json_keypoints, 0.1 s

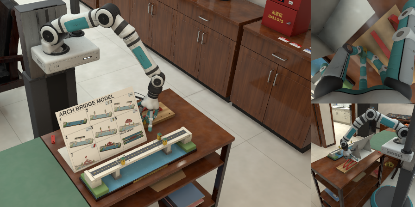R 552 265 47, -3 -27 -96, 10 96 -28, 14, tips 0 -14 146, 109 -35 133, 8 12 147, -9 13 146, -110 -36 132. Base. Camera 1838 -692 1310, -64 51 -58, 59 80 5
{"arm": {"points": [555.2, 298.2, 162.5, 549.8, 249.2, 51.8, 553.2, 281.6, 42.4], "thumb": [0.0, -13.7, 146.2], "index": [108.7, -35.5, 133.1], "middle": [8.5, 12.3, 146.6], "ring": [-9.1, 13.5, 146.2], "little": [-109.9, -35.6, 131.8]}, "base": [0.0, 0.0, 0.000]}

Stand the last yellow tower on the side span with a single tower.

{"arm": {"points": [555.1, 297.3, 168.2, 550.5, 254.8, 55.6, 552.5, 274.0, 50.1], "thumb": [0.0, -2.4, 140.1], "index": [101.7, -33.5, 138.1], "middle": [3.0, 3.7, 141.0], "ring": [-4.6, 6.3, 142.1], "little": [-103.9, -33.6, 136.8]}}
